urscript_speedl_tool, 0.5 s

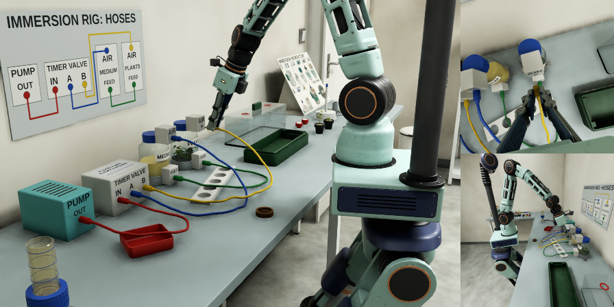R -54 335 1433, -35 92 20, 48 -1 88, 13. Base. Camera 495, 0 29 96, 100 1 0

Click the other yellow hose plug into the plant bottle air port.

speedl(in_tool([0.026, 0.013, 0.012, 0.00, 0.00, 0.00]), a=5)
rq_move(255)
set_base([0.000, 0.000, 0.000])
